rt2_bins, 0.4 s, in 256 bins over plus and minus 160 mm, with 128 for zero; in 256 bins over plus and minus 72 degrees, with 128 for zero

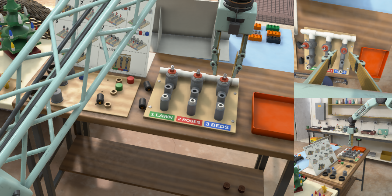R 701 -700 935, 0 0 -100, -43 -90 0, 52. Base. Camera -273 -190 1662, 75 -18 -63, -21 -98 3

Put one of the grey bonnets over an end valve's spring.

0 137 188 137 128 128 128 179 128 128 128
